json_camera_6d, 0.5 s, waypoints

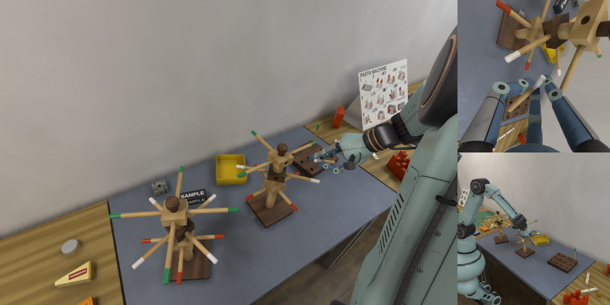R 293 27 682, -52 36 77, -26 -93 25, 18, tips 0 -9 146, 15 17 156, -15 12 156. Base. Head -29 42. Camera 730, 0 -74 -67
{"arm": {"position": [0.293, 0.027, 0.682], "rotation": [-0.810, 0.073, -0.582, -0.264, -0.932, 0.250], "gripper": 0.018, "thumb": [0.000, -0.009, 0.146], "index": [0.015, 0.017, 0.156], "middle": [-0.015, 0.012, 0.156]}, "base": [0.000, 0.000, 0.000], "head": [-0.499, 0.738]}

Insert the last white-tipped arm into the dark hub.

{"arm": {"position": [0.200, 0.091, 0.598], "rotation": [-0.610, 0.518, -0.599, -0.749, -0.623, 0.225], "gripper": 0.002, "thumb": [0.000, -0.004, 0.143], "index": [0.014, 0.013, 0.156], "middle": [-0.015, 0.008, 0.156]}, "base": [0.000, 0.000, 0.000], "head": [-0.496, 0.738]}
